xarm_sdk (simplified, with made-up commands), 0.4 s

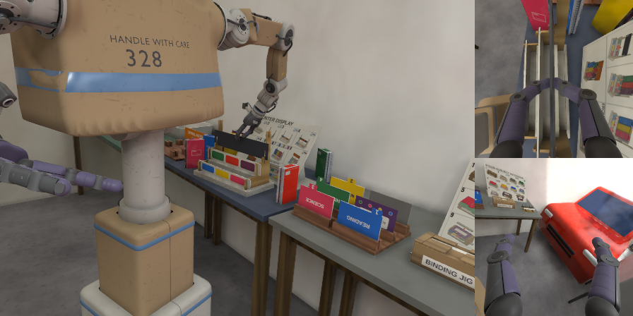R 304 -306 368, 81 55 -20, 58 -74 35, 126, tips 0 -74 146, 0 74 147. L -219 691 179, -57 5 -82, 13 99 -3, 0, tips 0 4 145, 0 -10 145. Base. Camera 640 -488 506, -57 77 -28, 80 60 5
right.set_servo_cartesian([304.2, -306.1, 367.9, 119.0, -66.3, 96.9])
right.set_gripper_position(850)
right.move_thumb(0.0, -74.4, 146.1)
right.move_index(0.0, 73.6, 146.7)
left.set_servo_cartesian([-219.2, 690.8, 179.4, -177.9, -35.0, 171.6])
left.set_gripper_position(0)
left.move_thumb(0.0, 3.6, 144.7)
left.move_index(0.0, -9.8, 145.1)
base.move(0.0, 0.0, 0.0)

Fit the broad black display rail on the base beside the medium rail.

right.set_servo_cartesian([305.4, -307.8, 367.2, 119.1, -66.4, 96.8])
left.set_servo_cartesian([-217.3, 689.2, 167.1, -177.9, -34.8, 171.5])
left.move_thumb(0.0, -24.4, 125.2)
left.move_index(0.0, 33.6, 110.9)
base.move(-0.1, 0.1, 0.0)
